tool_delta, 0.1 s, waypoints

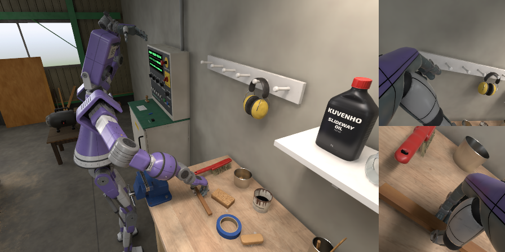R 47 835 820, 1 100 0, 91 -1 42, 15, tips 15 29 124, 20 59 125, 4 59 124, -13 58 121. L -306 109 1296, 50 55 -67, -85 15 -50, 96, tips 15 12 123, 21 -106 124, 4 -106 125, -13 -107 122. Camera 861, 0 47 88, 100 0 0

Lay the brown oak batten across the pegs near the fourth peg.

R501480438500500499485t501517495i500491497m500497498r500497499 L500500500
